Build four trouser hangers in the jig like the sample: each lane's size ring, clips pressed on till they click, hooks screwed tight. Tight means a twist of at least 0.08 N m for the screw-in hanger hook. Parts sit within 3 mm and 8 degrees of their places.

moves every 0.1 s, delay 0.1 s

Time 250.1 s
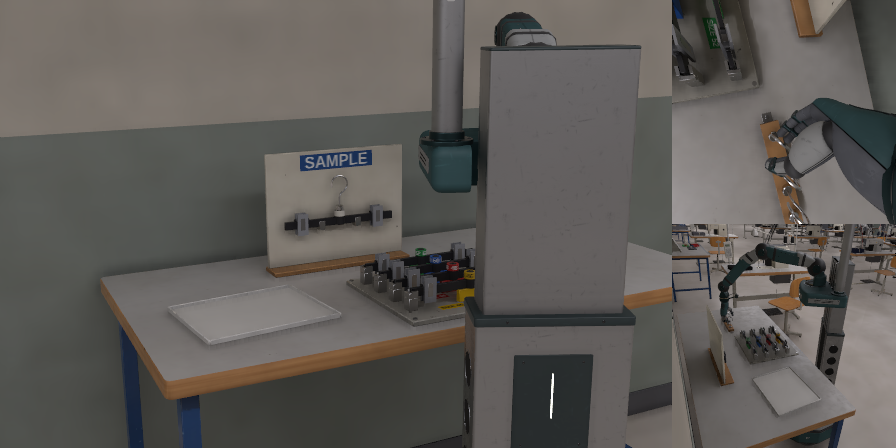C513 R615623761552580469432560541037t515521624i521573625m504573625e602504704

hold
R500500500t501515501i500492501m500491501
Rt502517500i501492501m500489500
Rt502519498i501491500m500488499
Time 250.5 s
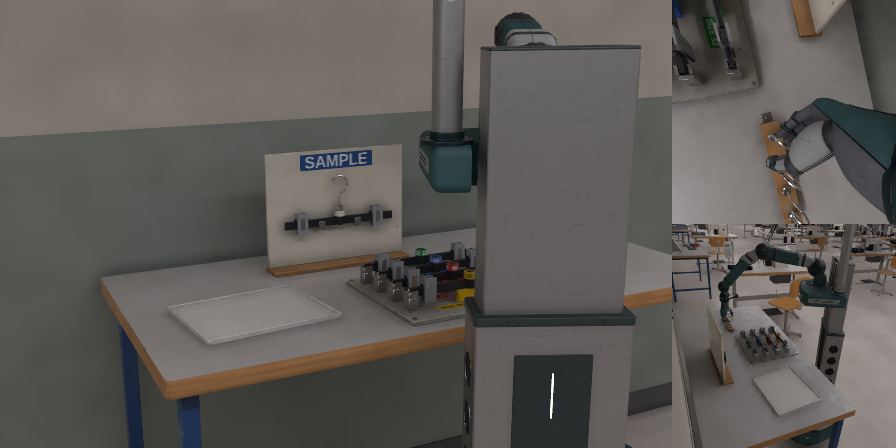C513 R615624761552580469432560541020t516531625i521567626m504566626e602504704

Rt502514497i500488498m500487496
Rt501508498i499488498m500488496
Ri499488497
hold
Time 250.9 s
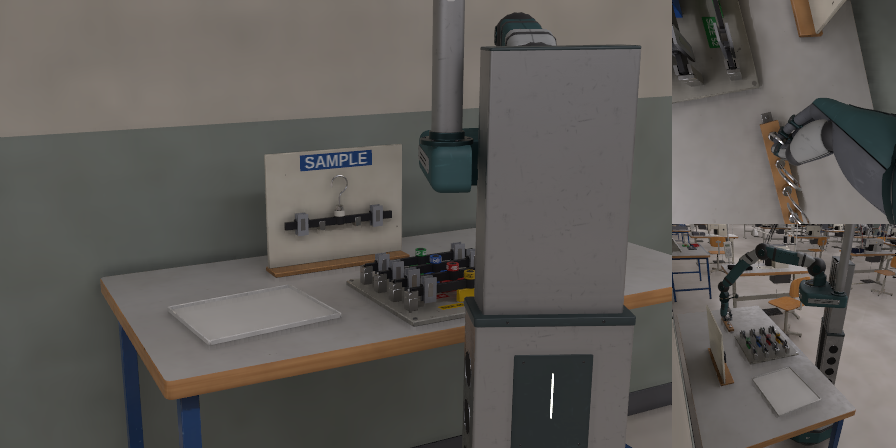C513 R615624761552580469432560541000t518543623i521555624m504552622e602504704

hold
hold
R500492500
R500482500
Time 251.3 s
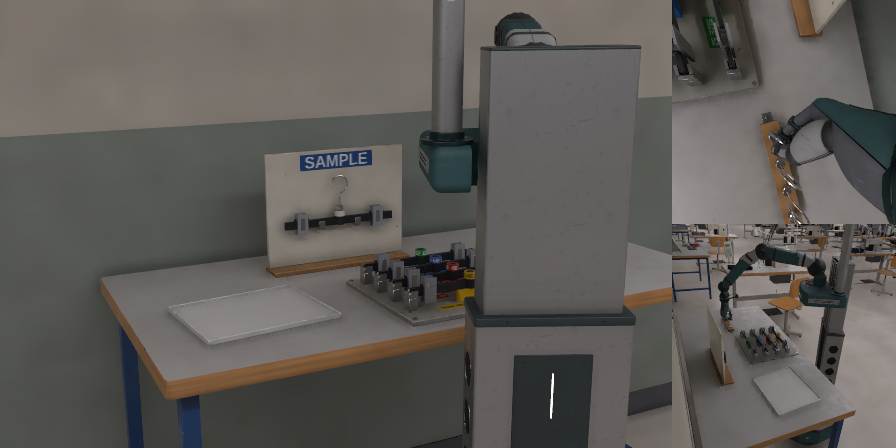C513 R615622761552580469432560541000t517542623i521553624m504551622e602503704

R500472500
R499466499
R496466498500501500500
R492471497500502500500
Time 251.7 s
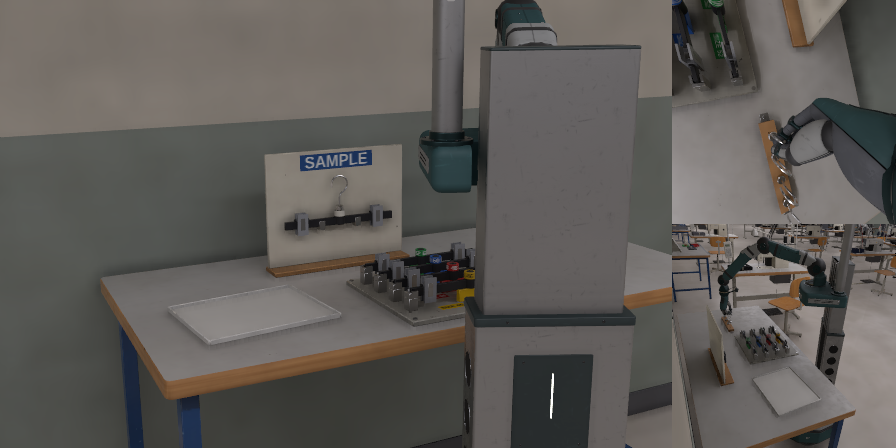C513 R614609760552580469432560542000t517542623i521553624m504551622e601492701

R486481494499504500500
R480492491499506500500
R473498487500507500500
R466499484500509500500
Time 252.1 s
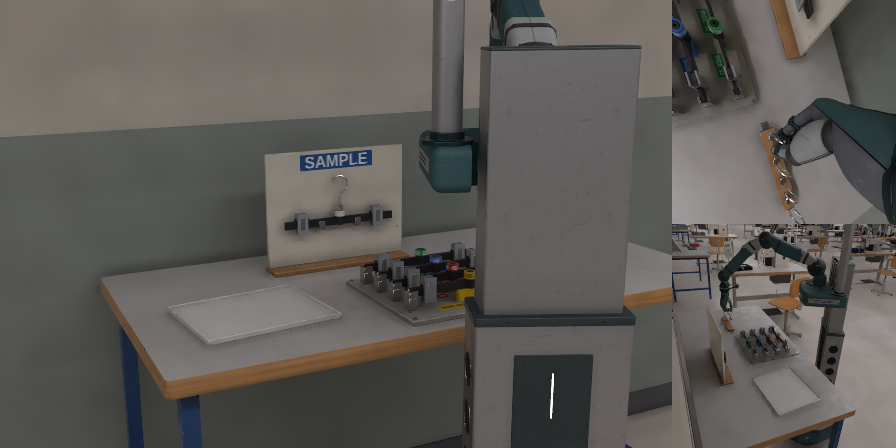C513 R605604756549580465435560547000t517542623i521553624m504551622e597486698

R460500481500510500500
R457500478500511500500
R456500475500512500500
R457500473499513500500
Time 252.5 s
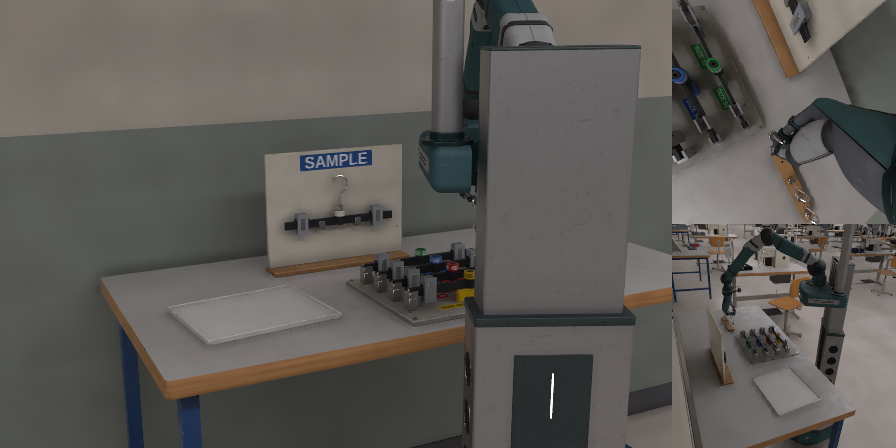C513 R586604747542580458444560557000t517542623i521553624m504551622e587480696

R457499471499513500500
R458499469500513500500
R461500469500512500500
R463500470500512500500
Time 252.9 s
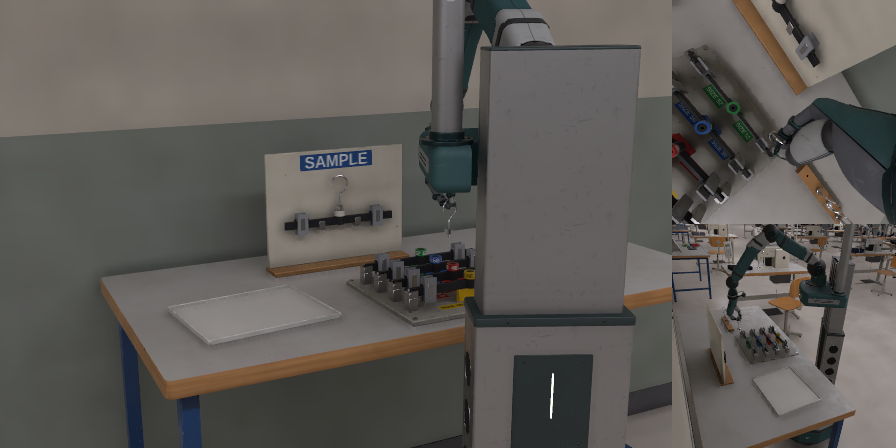C513 R568604734534580450456560566000t517542623i521553624m504551622e577474691

R468500473500511500500
R473499476500509500500
R479500481500507500500
R485500486500505500500
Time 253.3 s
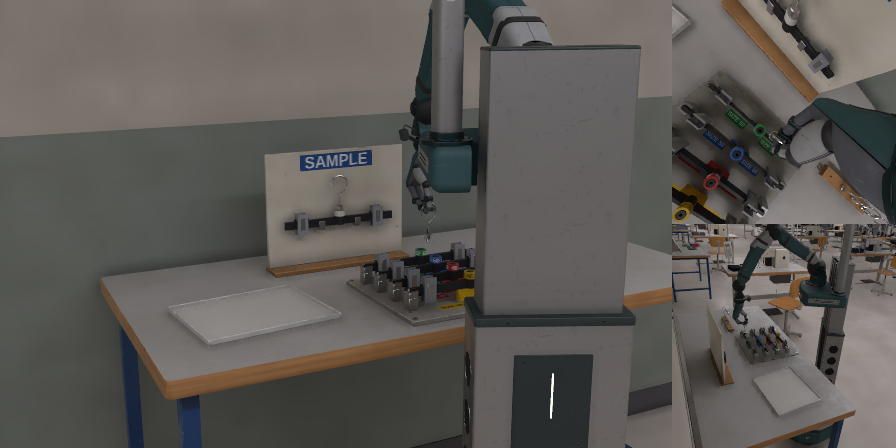C513 R555604724526580446465560572000t517542623i521553624m504551622e570471686

R491500491
R495500495500501500500
R498500498500501500500
hold
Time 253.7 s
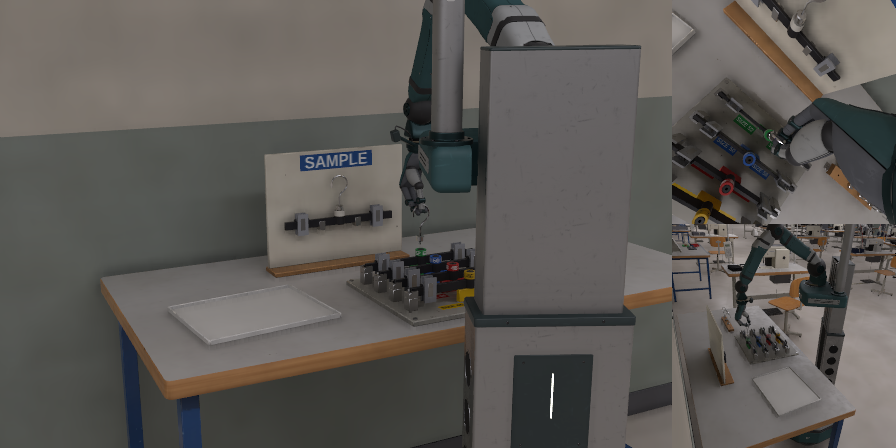C513 R552604721525580445467560573000t517542623i521553624m504551622e568470685

hold
hold
hold
hold
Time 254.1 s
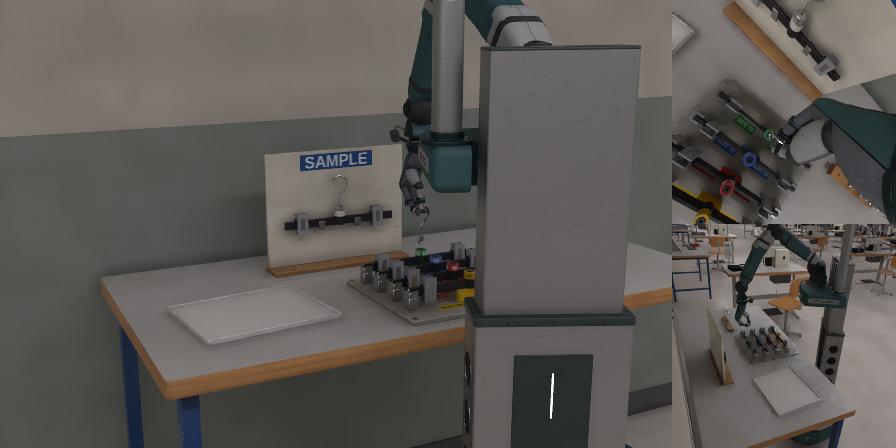C513 R552604721525580445467560573000t517542623i521553624m504551622e568470685

hold
hold
R501501499500499500500
R501502499
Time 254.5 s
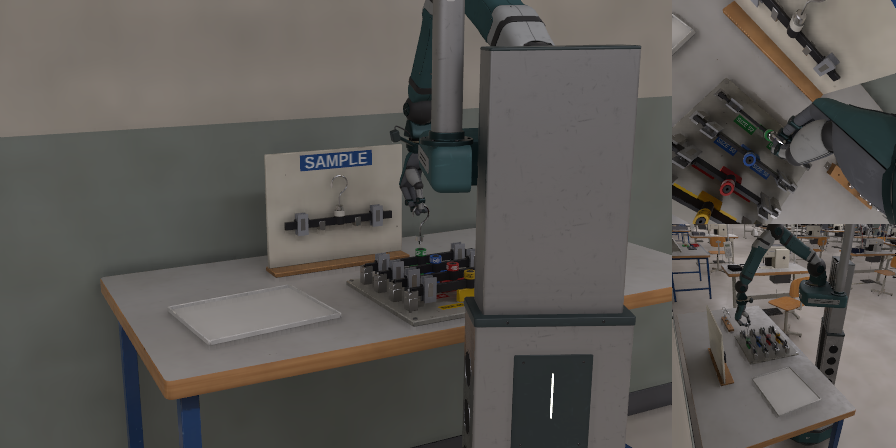C513 R552604721525580445467560573000t517542623i521553624m504551622e568470685

R501502499500498500500
R501502500
R501502499500498500500
R500502499
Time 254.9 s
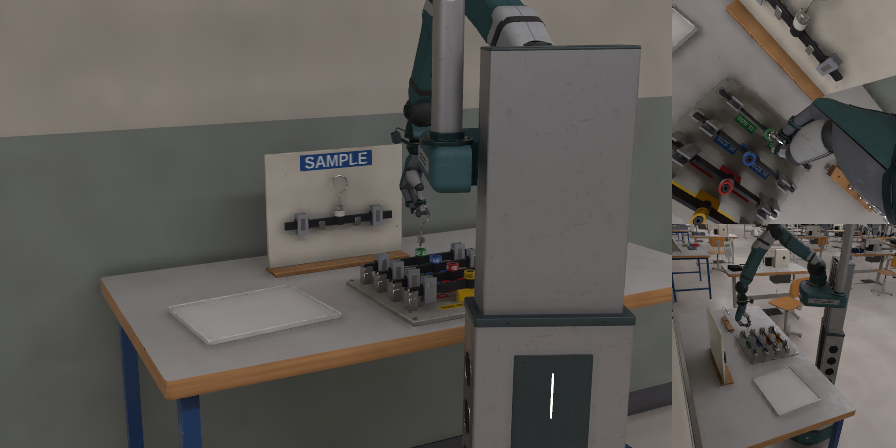C513 R552605720526580446465560572000t517542623i521553624m504551622e568471686

R500503500
R500504500
R500505500
R500505500
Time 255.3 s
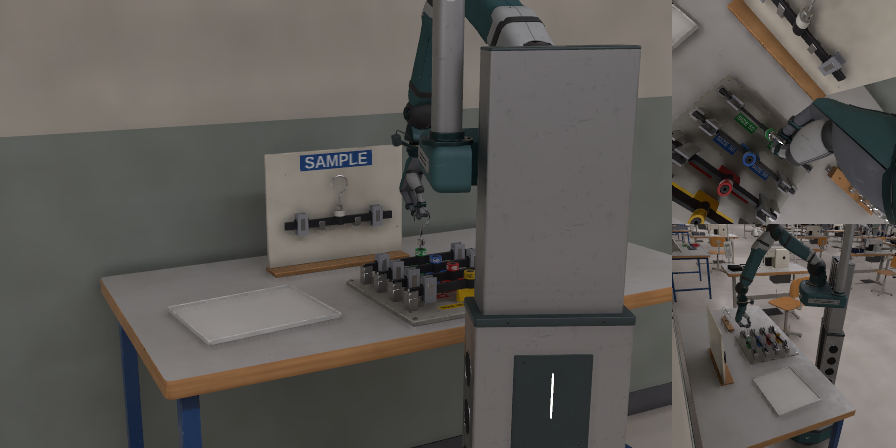C513 R552607720526580446465560572000t517542623i521553624m504551622e568472687

R500504500
R501503500
hold
hold
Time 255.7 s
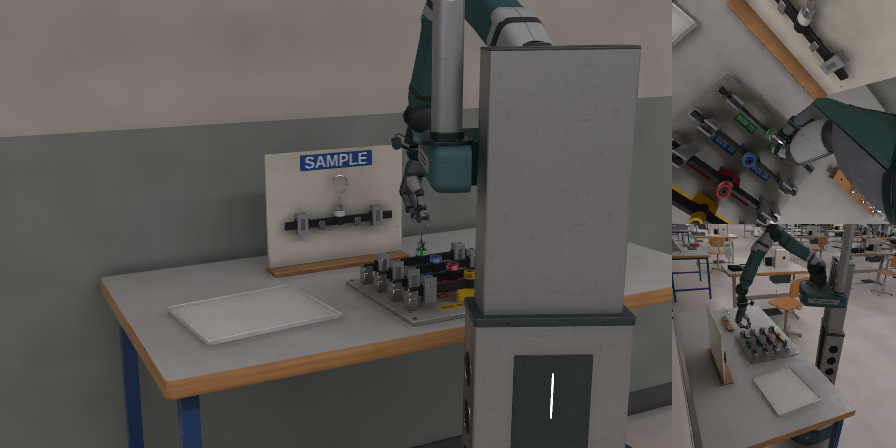C513 R553608720526580446465560572000t517542623i521553624m504551622e568473687

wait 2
R500502499
R500504499500501500500
R501503499500508500500
R501501500500519500500
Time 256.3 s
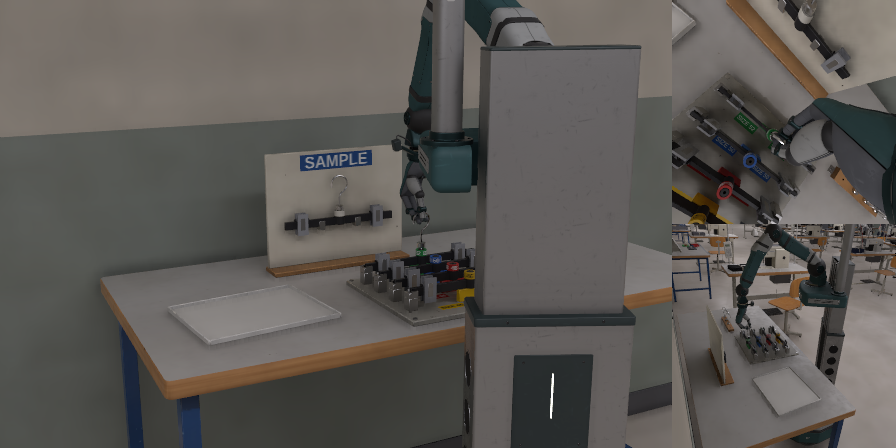C513 R553609720524580445468560573000t517542623i521553624m504551622e568473688

R501500501500534500500
R502500501500546500500
R502500501500551500500
R502500501500552500500m501499500
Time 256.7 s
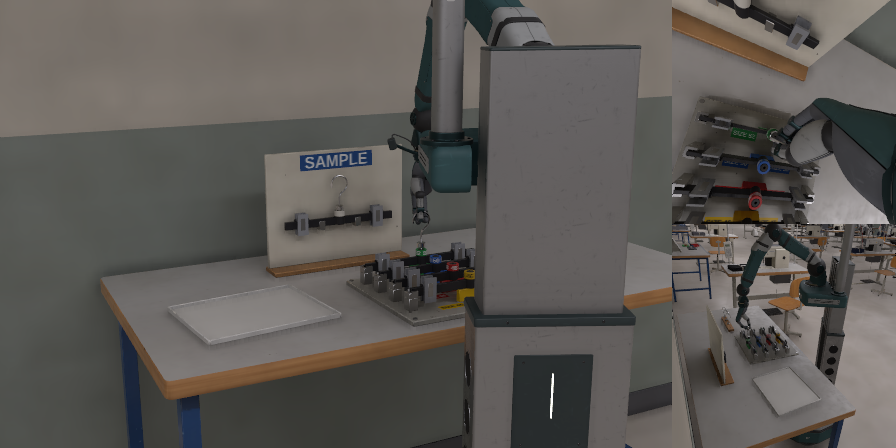C513 R552609720487580441518560578000t517542623i521553624m504551622e570472688

R502500500500552500500m501499501
R502500500500552500500t501504499m501498501
R502500500500552500500
R502500499500552500500t501503499m499499500
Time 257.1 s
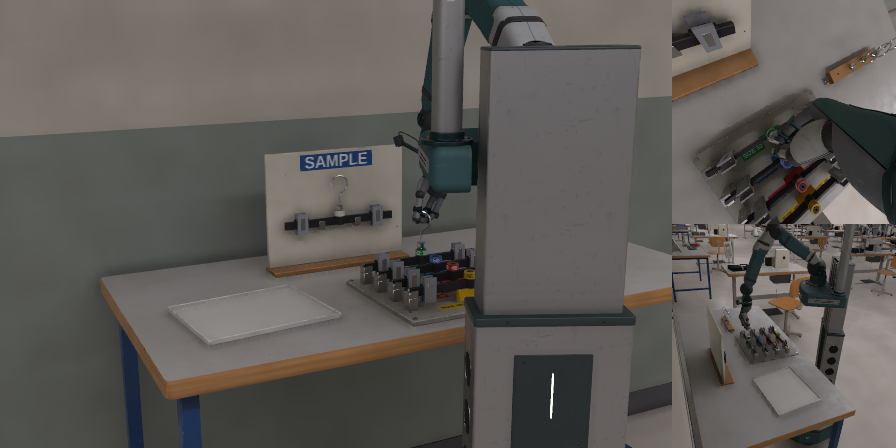C513 R551609721449580468568560543000t517542624i521553624m505549623e572470686

R502500499500552500500t500506498m498500499
R502500499500552500500t501509497m498501498
R502500499500553500500t501512496m498503498
R501500499500553500500t502514494m500503498
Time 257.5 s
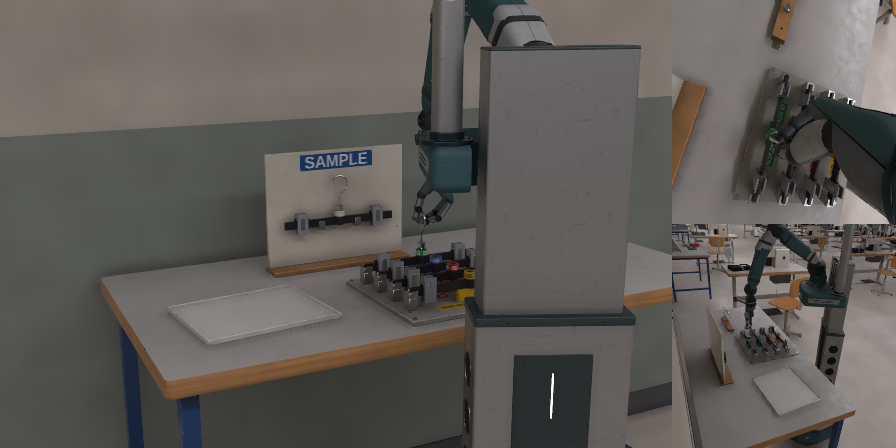C513 R551609723441580514578560482000t516543623i521553624m503550621e570469685

R501500498499553500500t502515494m501501501
R501500498499550500500t502514493m501499501
R500499499500537500500t502512494m501498501
R500498500500523500500t502509496
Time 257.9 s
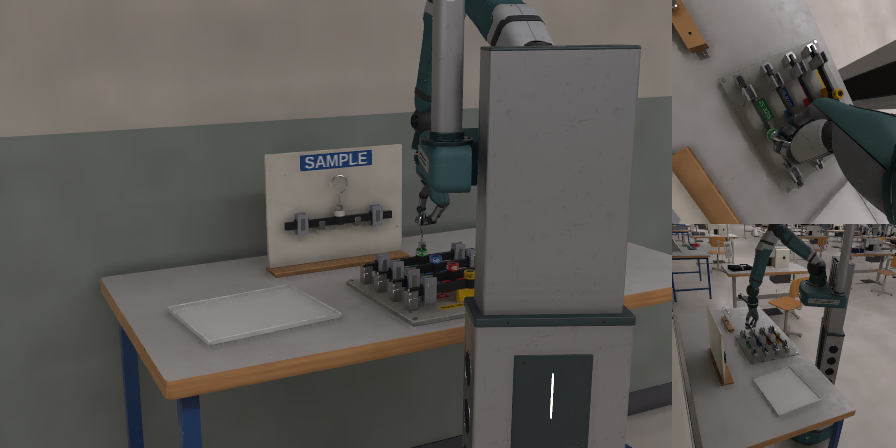C513 R552609723464580548548560436000t516548621i522556625m504551622e567468683

R501496500500510500500t501501500
R501495500500503500500t501499501m500499500
Rt501499501
Rt501500500m500499500
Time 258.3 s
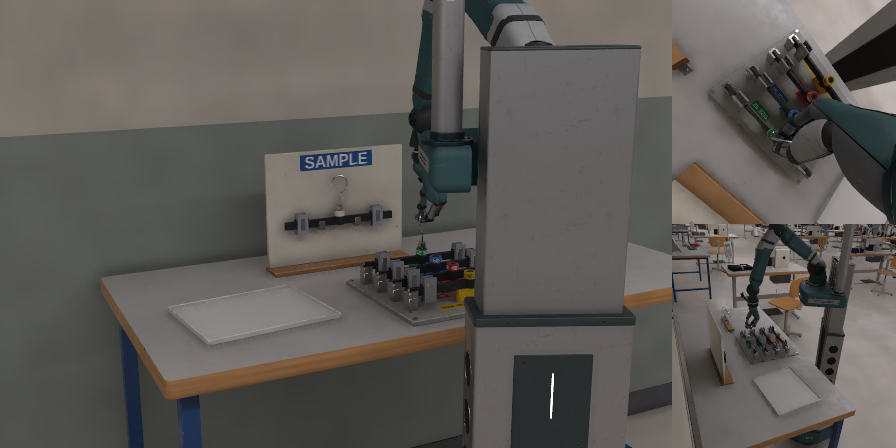C513 R553608723469580552541560432000t517544623i521554624m504550622e567467682

hold
Rm500498499
hold
Rm501499499
hold
Rm501500500
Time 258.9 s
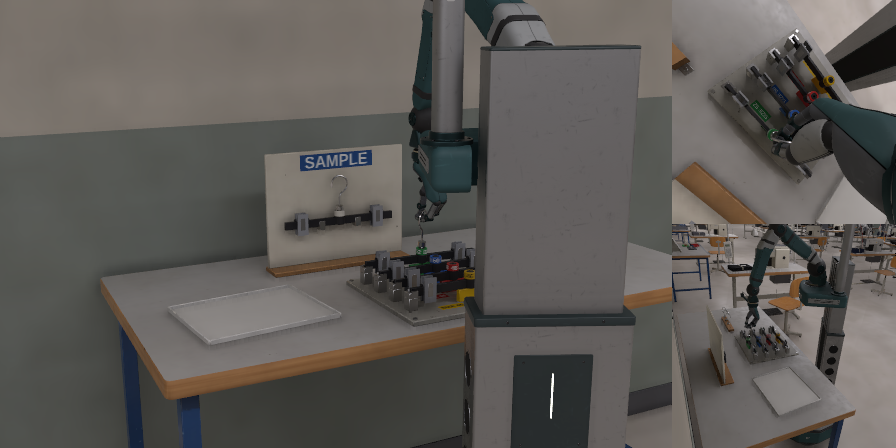C513 R553608723469580552542560432000t517543623i521554624m505549621e567467682

Rm500501500
hold
Rm499500500
R500501500500493500500t498483501i500514501m499515503
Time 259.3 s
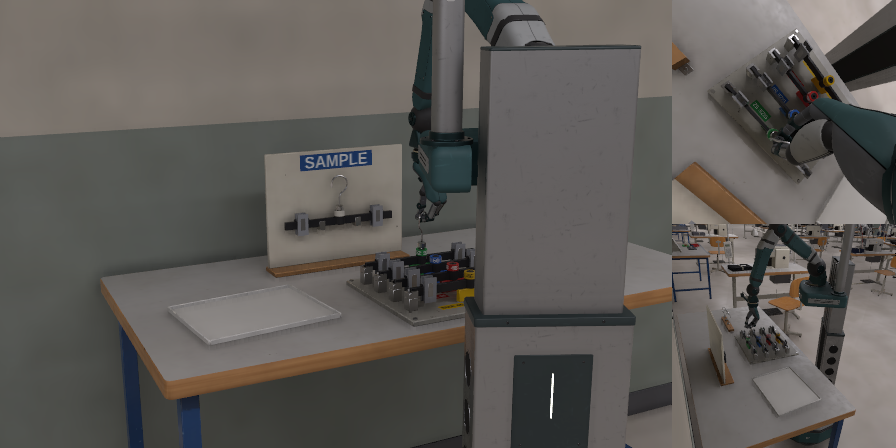C513 R552608723469580552542560432000t517543623i521554624m505550621e567467682

R501503500500481500500t498478501i500516501m499522504
R501503501500473500500t499482501i500518501m500520503
R501501501500470500500i500509500m500509501
R502497501500467500500t500497500i500503500
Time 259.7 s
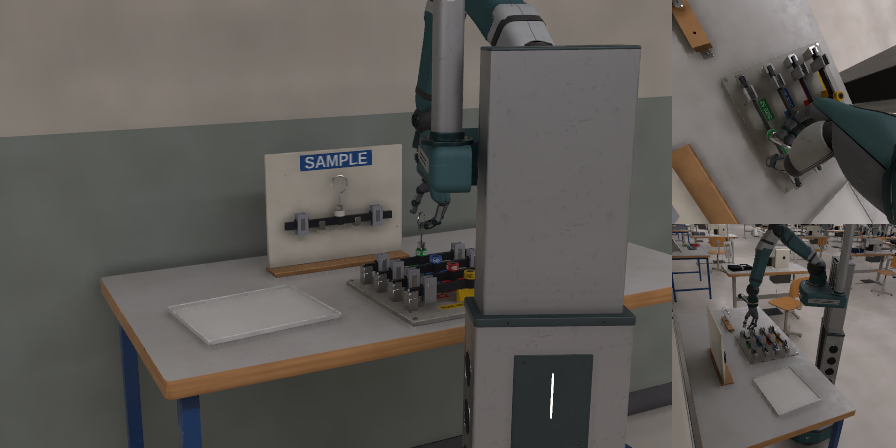C513 R552609723453580537563560451034t515523625i521572625m504572625e568468683

R504492500500462500500
R506486502500456500500
R508481504500450500500
R506483506500447500500
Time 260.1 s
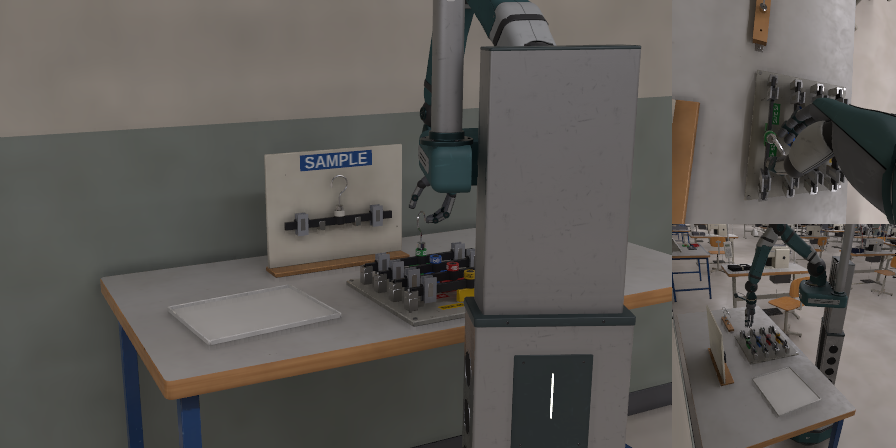C513 R554603722440580501580560499035t515522624i521572625m504572625e574464682

R501489508500445500500
R496494508500444500500
R493498507500443500500
R492500504500443500500
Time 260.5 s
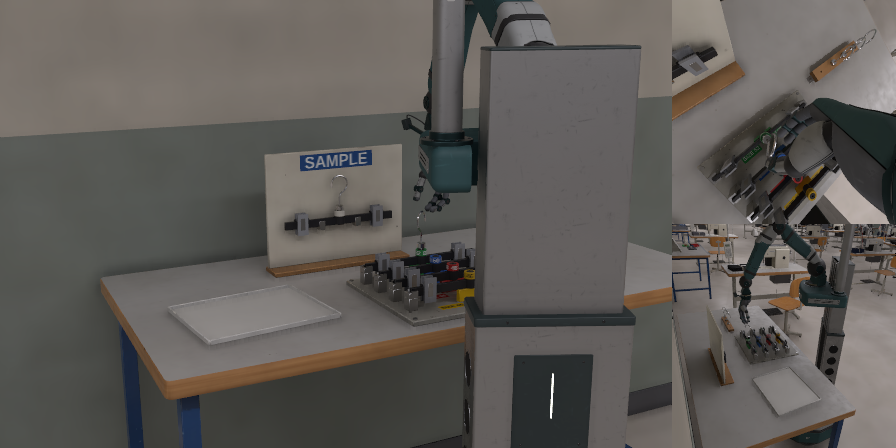C513 R554600724460580455554560559035t515522624i521572625m504572625e575465683

R491500502500444500500
R491500501500444500500
R491500499500444500500
R491500497500443500500
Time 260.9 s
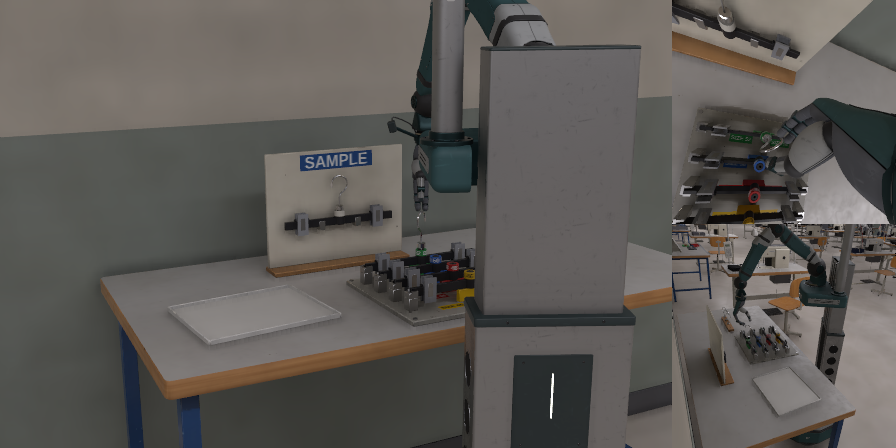C513 R552600724507580440491560579035t515522624i521572625m504572625e571468685

R492500495500443500500
R493500494500444500500
R495499493500444500500
R497499491500444500500
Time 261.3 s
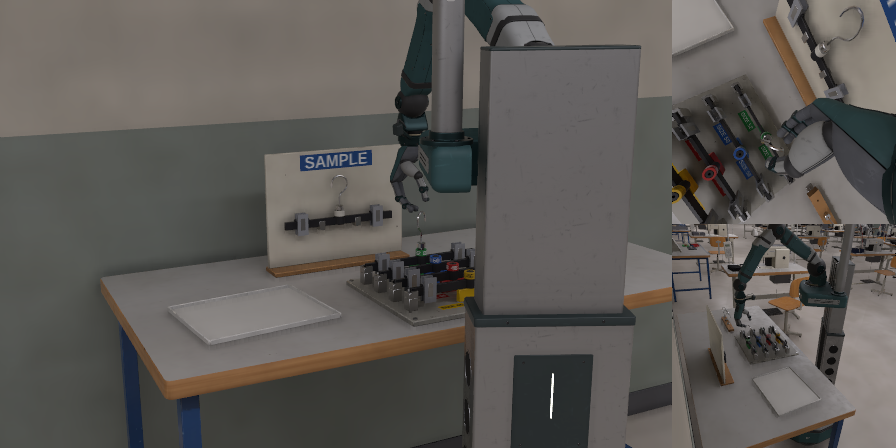C513 R550600722550580466434560545035t515522624i521572625m504572625e566469683

R499500490500444500500
R501500491500444500500
R502500491500444500500
R504500492500444500500
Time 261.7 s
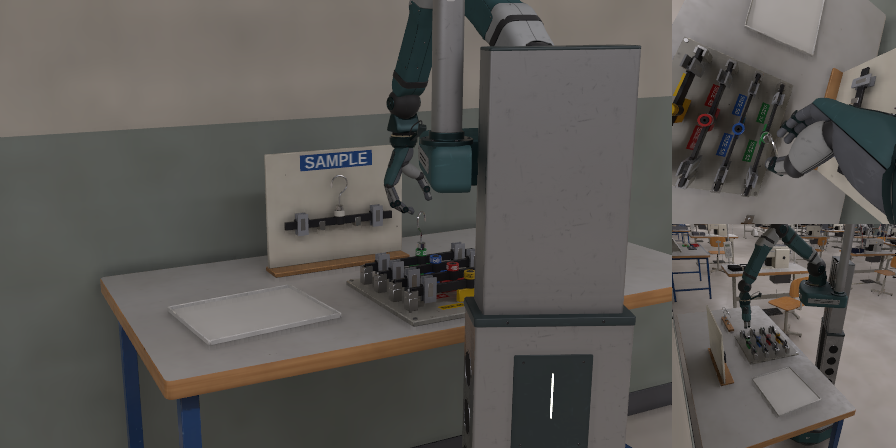C513 R550600720558580515423560480035t515522624i521572625m504572625e563466679

R506500492500444500500
R508500494500444500500
R509502495499443500500
R510506497499443500500
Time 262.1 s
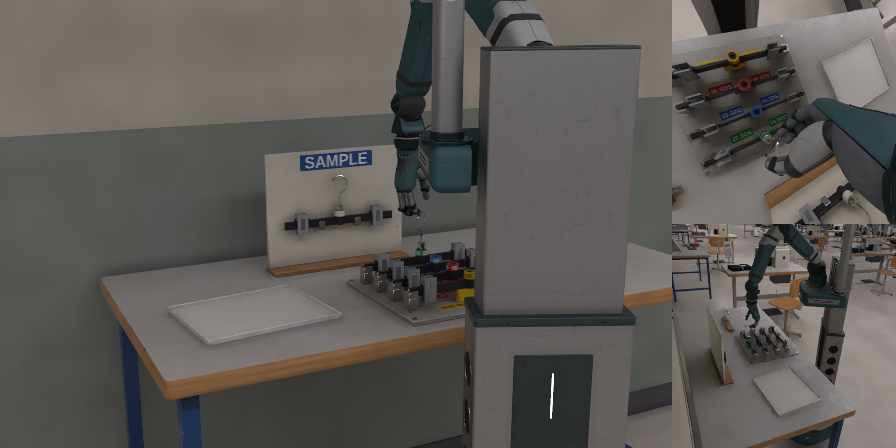C513 R552600719527580554464560429035t515522624i521572625m504572625e564463677

R511511499500444500500
R509513500500453500500
R506510502500470500500
R502506502500485500500
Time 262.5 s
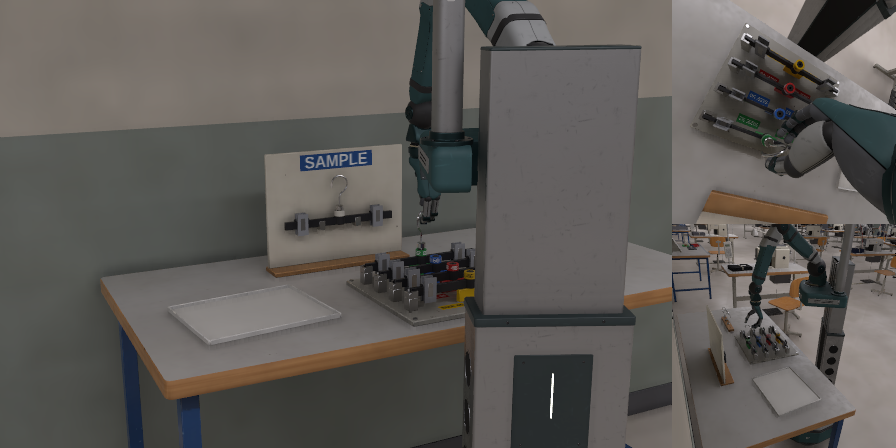C513 R555605719488580559516560422035t515522624i521572625m504572625e566464679

hold
hold
R501500500
hold
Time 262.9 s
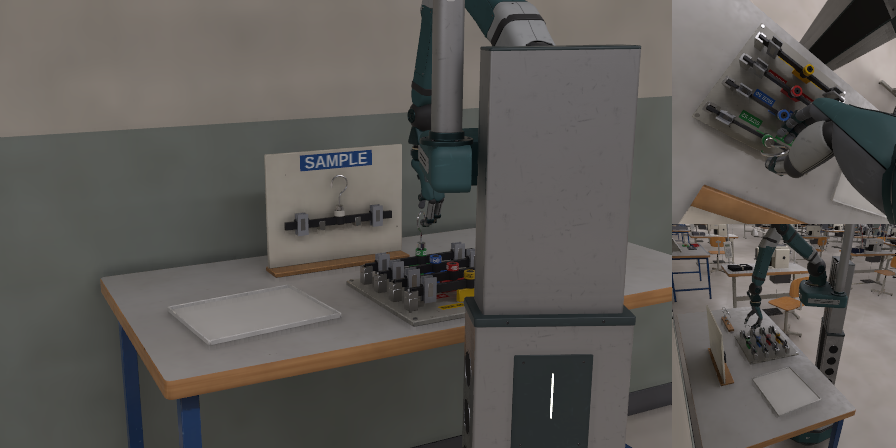C513 R555605719485580558520560423035t515522624i521572625m504572625e566464680

R500502503t500506500i500496500m500495500
R499505508
R498507511t500506500i500496500m500495500
R498505512500501500500t500505500i500496500m500495500
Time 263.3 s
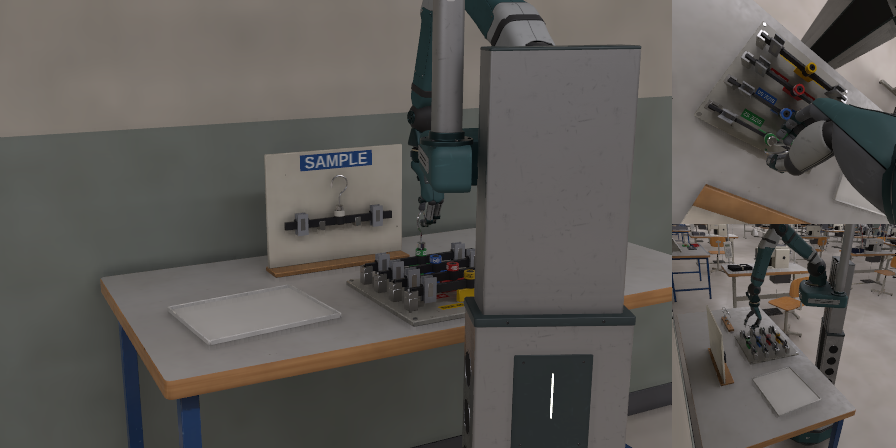C513 R554607722485580558520560423025t515527625i521568625m504567625e566467682

R498503509t500504500i500496500m500495500
R498502506t500504500i500496500m500495500
R499502502t500505500i500496500m500495500
R499502500i500496500m500495500
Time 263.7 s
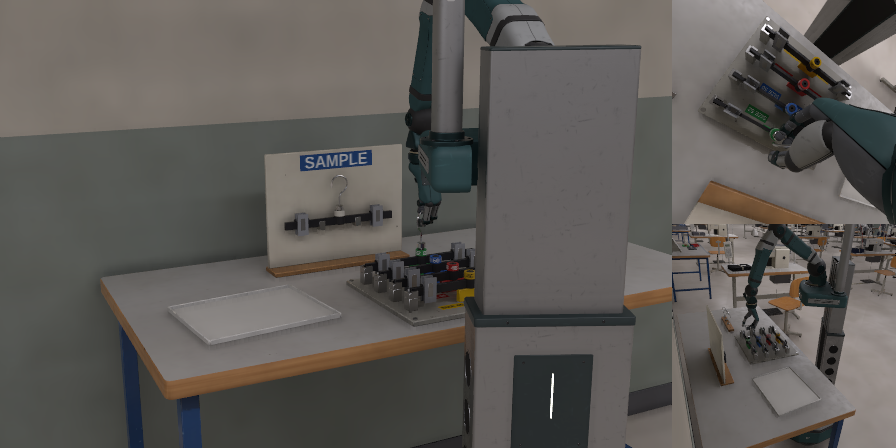C513 R554609725486580558519560422015t516532625i521563625m504561625e566469683

Rt500505500i500496500m500495500
R499501498t500505500i500495500m500495500
R499501497500502500500t500505500i500495500m500495500
R499501497500508500500t500505500i500495500m500494500
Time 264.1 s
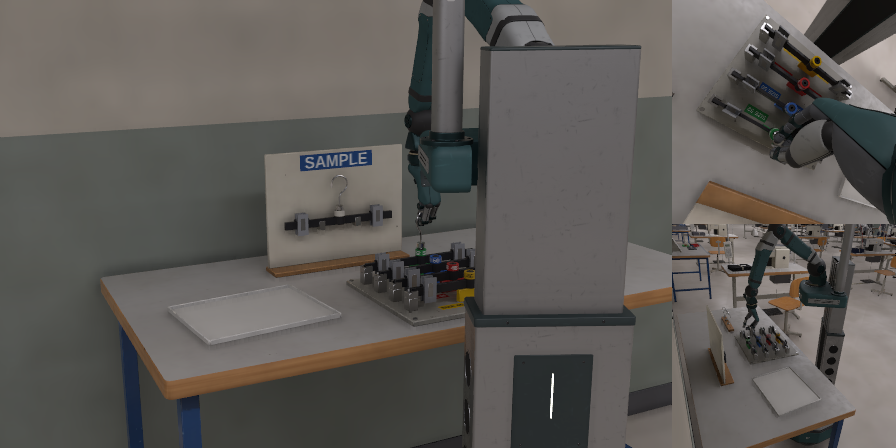C513 R553609724486580559518560422003t515538625i521558625m504555626e565469683

R499501497500522500500t500501500i500495500
R499500498500540500500t500503499i500499500m500499499
R499500499500551500500t501511496i499496498m500499498
R499500499500555500500t502519493i499491496m500497498
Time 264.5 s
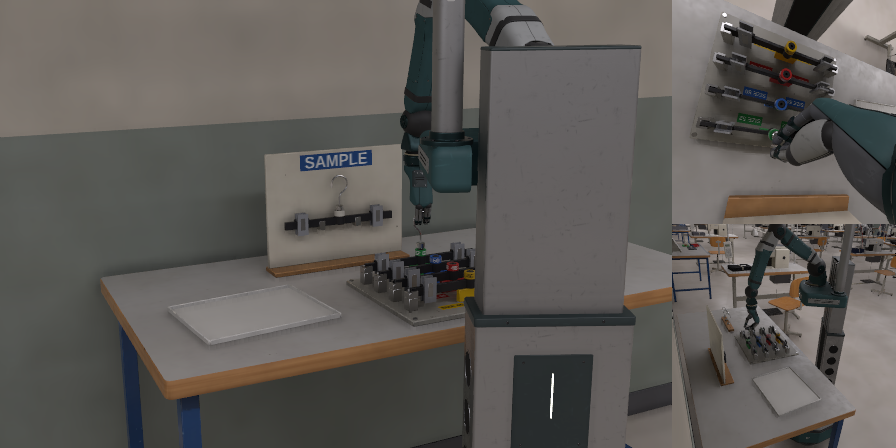C513 R554609723518580557477560424000t515540624i521555625m504552625e563470683

R499500499500556500500t502521491i499487494m500494497
R499500499500556500500
R498500500500555500500t502516493i499489495
R498500501500555500500
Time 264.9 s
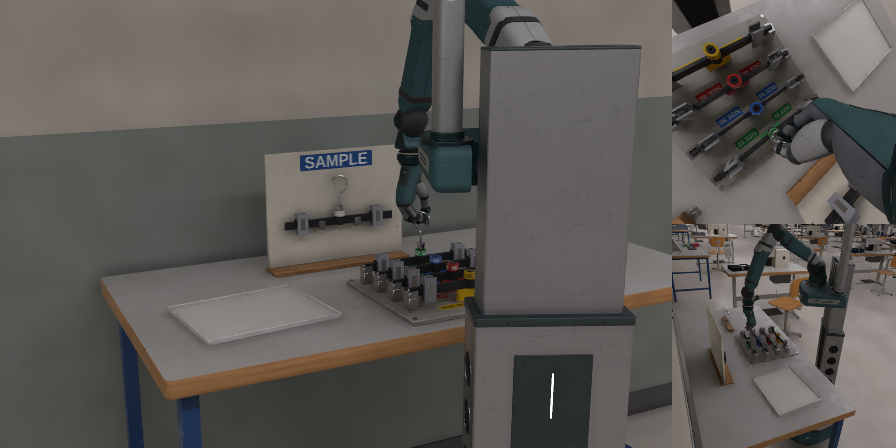C513 R555609722555580525428560466000t515546623i521553624m504550624e563472685

R498500500500556500500
R499500500500556500500
R499500501500556500500
R499501502500556500500
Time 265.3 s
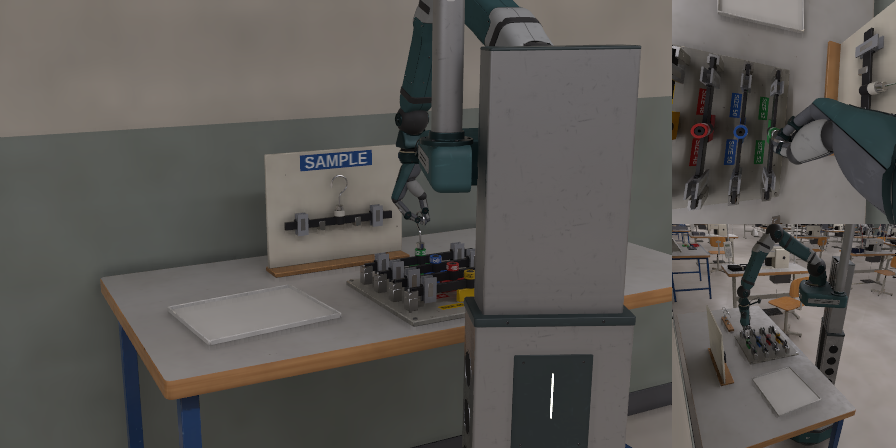C513 R554609720555580475427561532000t515546623i521553624m504550624e565474687

R500501502501555500500
R501500502501555500500
R501500501500556500500
R501500501500556500500t502513494i499490496m501497498
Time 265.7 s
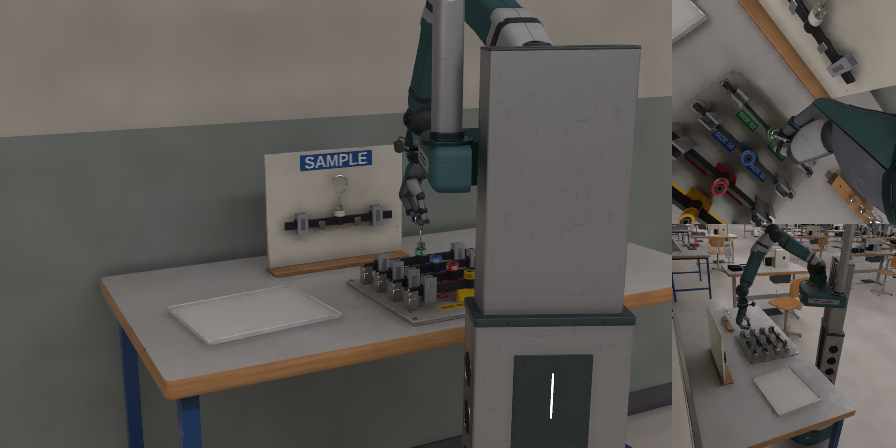C513 R553610720519580443475560576000t515546623i521553625m504549624e568474688

R501500501500556500500t502515493i499489495m501496498
R502500501500555500500
R503500501500555500500
R502500501500556500500
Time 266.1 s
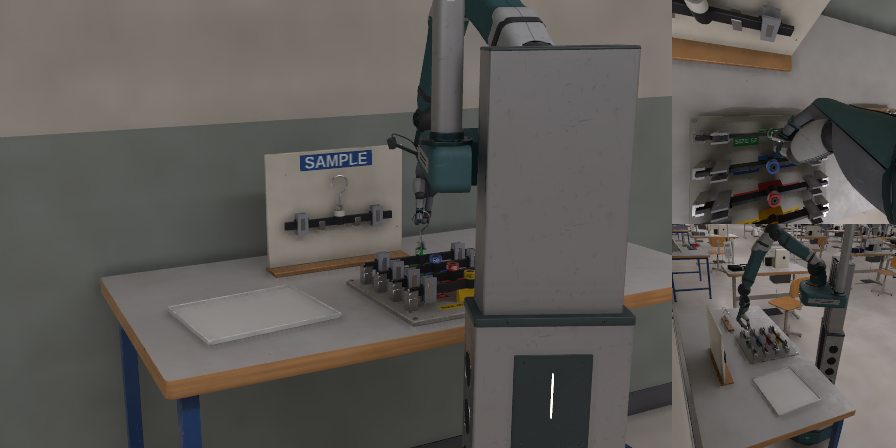C513 R551609720471580447539560569000t515546623i522553624m505549624e571472687

R502501500500556500500
R503501500500556500500
R503501500500556500500
R502501499500555500500
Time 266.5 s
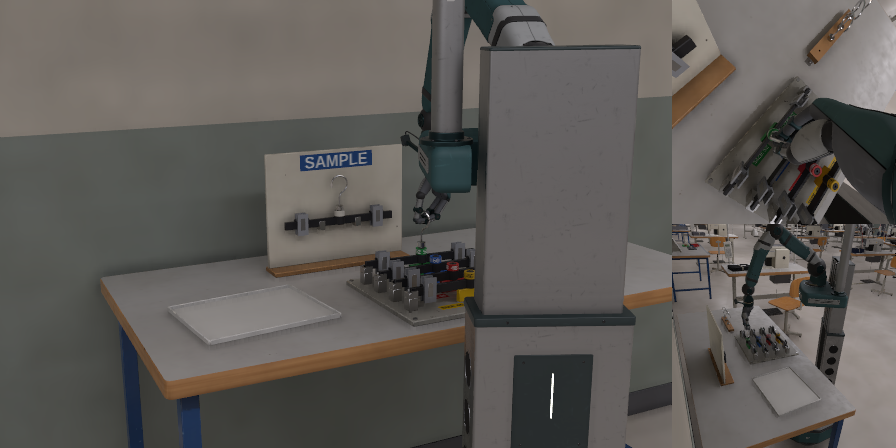C513 R551610722441580488578560517000t515545623i522553624m505549624e571470686

R502500499500555500500
R502500499500556500500
R502500499499556500500
R501501498499555500500
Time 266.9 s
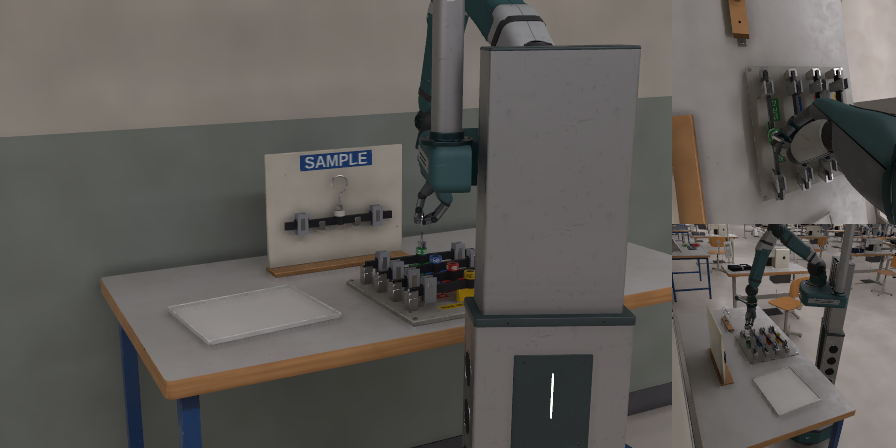C513 R552610723451580535565560453000t515545623i522553624m505549624e568469684

R500501499500543500500
R500500499500521500500
hold
Rt502512495i499492497m500498499
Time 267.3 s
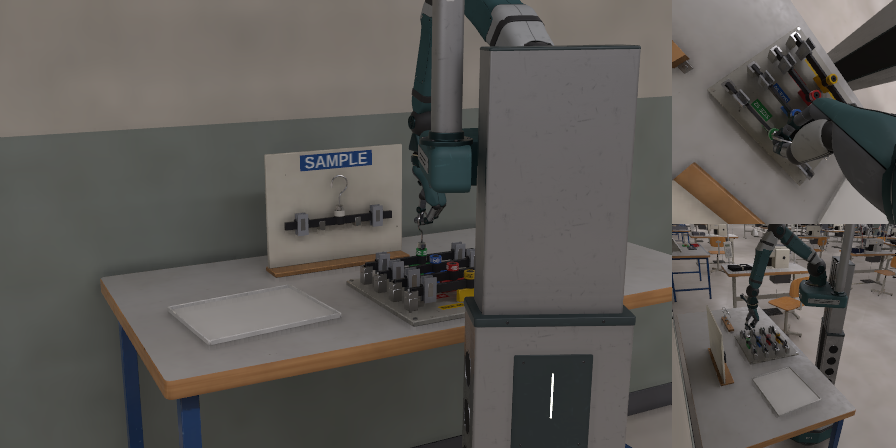C513 R552610724469580552541560432000t515546622i522553624m505549624e566469683

Rt502514494i499490496m500497498
R500500500500494500500t502511495i499493497m500499499
R501500500500485500500t500497500i500503500m499508501
R502499499500480500500t500481502i500514501m499515501
